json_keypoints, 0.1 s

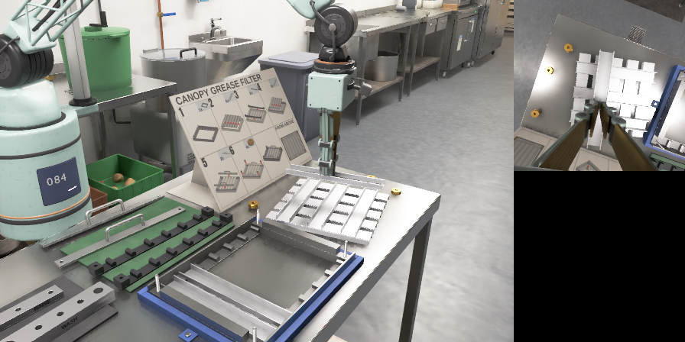R 859 294 962, 0 0 -100, 22 -98 0, 11. Base. Camera 1356 -640 1422, -56 73 -41, 79 61 0
{"arm": {"points": [858.5, 294.1, 1082.1, 855.6, 308.6, 962.0, 862.2, 278.7, 962.1]}, "base": [0.0, 0.0, 0.000]}

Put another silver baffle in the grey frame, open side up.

{"arm": {"points": [865.8, 236.7, 1087.1, 862.1, 251.5, 967.1, 867.6, 221.5, 967.1]}}
